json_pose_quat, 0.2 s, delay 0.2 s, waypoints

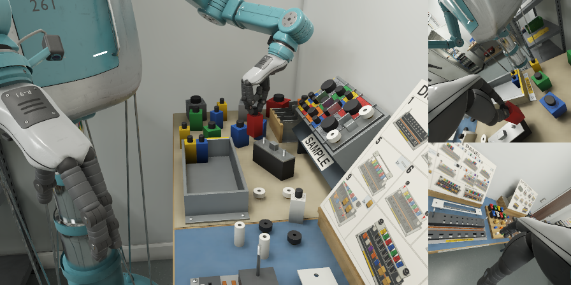R 508 -253 272, 0 0 -100, 100 0 0, 96, tips 15 -12 123, 21 106 124, 4 106 125. L 326 353 151, 0 1 -100, 30 95 1, 2, tips 15 -35 124, 16 -59 125, 7 -44 64. Base. Camera 814 -390 512, -57 68 -46, 77 64 -1
{"right": {"position": [0.508, -0.253, 0.272], "rotation": [0.000, 0.707, 0.707, 0.000], "gripper": 0.096, "thumb": [0.015, -0.012, 0.123], "index": [0.021, 0.106, 0.124], "middle": [0.004, 0.106, 0.125]}, "left": {"position": [0.326, 0.353, 0.151], "rotation": [0.001, -0.153, -0.988, -0.006], "gripper": 0.002, "thumb": [0.015, -0.035, 0.124], "index": [0.016, -0.059, 0.125], "middle": [0.007, -0.044, 0.064]}, "base": [0.000, 0.000, 0.000]}

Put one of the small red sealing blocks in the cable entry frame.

{"right": {"position": [0.507, -0.253, 0.272]}, "left": {"position": [0.280, 0.264, 0.151], "rotation": [0.001, -0.291, -0.957, -0.003], "gripper": 0.001, "thumb": [0.016, -0.050, 0.118], "index": [0.018, -0.044, 0.119], "middle": [0.007, -0.045, 0.063]}}
